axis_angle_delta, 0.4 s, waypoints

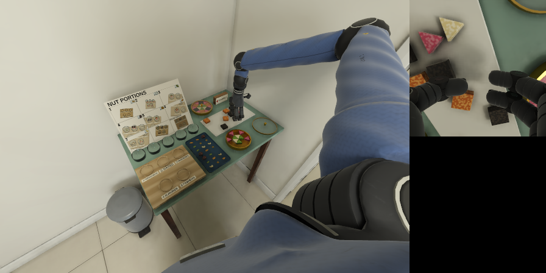R 745 -599 845, -2 1 -100, -96 27 2, 26, tips 0 -25 158, 15 24 160, -15 23 160. Base. Camera 126 -47 1538, 59 -32 -74, -47 -88 0

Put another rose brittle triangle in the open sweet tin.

position: 10.7 -10.6 -0.7; rotation: 0.00 -0.03 1.00 28.7; thumb: 0.0 0.0 0.0; index: 0.0 0.0 0.0; middle: 0.0 0.0 -0.1
base: 0.0 0.0 0.0
